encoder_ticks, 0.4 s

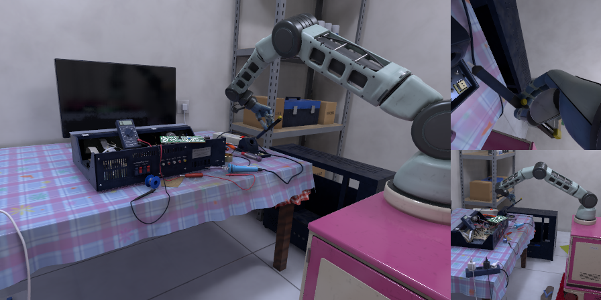R joints -15 57 -27 70 -18 89 77, 915 -165 145, -63 2 -77, -3 -100 0, 12, tips 13 28 104, 20 53 105, 6 52 105, -9 35 47, -18 35 43. Camera 73 708 347, 77 -59 -26, -59 -80 5
1878,2699,1745,2848,1838,3060,2928,12,13,28,104,20,53,105,6,52,105,-9,35,47,-18,35,43

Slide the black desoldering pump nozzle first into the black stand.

1886,2724,1747,2812,1841,3074,2923,0,15,44,99,19,46,103,5,44,102,-9,35,47,-18,35,42
